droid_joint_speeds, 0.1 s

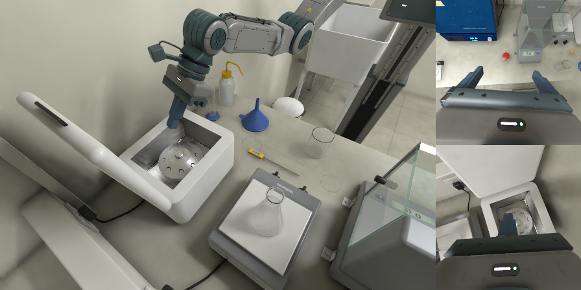R joints 64 13 47 3 -77 5, 893 -420 289, 55 -14 -82, -25 -97 0, 0. L joints 27 99 137 -87 73 41, 435 382 479, 58 -9 -81, -13 -99 2, 110. Torso joints 901. Camera 1114 -105 649, -49 -40 -78, -59 81 -5

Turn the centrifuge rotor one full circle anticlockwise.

[-0.03, 0.01, 0.04, 0.01, -0.01, 0.00, 1.00, 0.02, -0.03, 0.00, -0.01, 0.03, 0.00, 0.00, 0.000]
